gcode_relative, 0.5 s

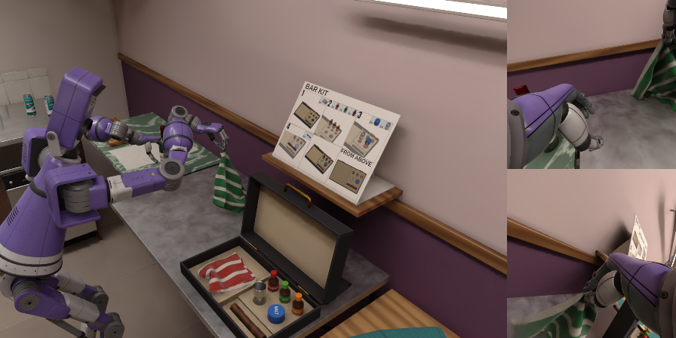R 678 -109 298, 33 -28 -90, 68 -59 44, 0, tips 13 39 125, 24 48 125, 4 51 126, -12 47 122. L 517 176 173, 25 -42 -87, -97 -15 -20, 46, tips 15 -17 124, 21 -78 125, 4 -77 125, -12 -78 122. Base. Camera -170 -1491 1077, 51 71 -48, 81 -59 0

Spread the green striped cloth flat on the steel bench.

T1 G91 G1 X19.8 Y24.1 Z107.1 A-7.6 B-9.2 C1.3 S0.0
T2 G91 G1 X8.3 Y-43.4 Z10.2 A-13.5 B-2.3 C14.3 S45.4
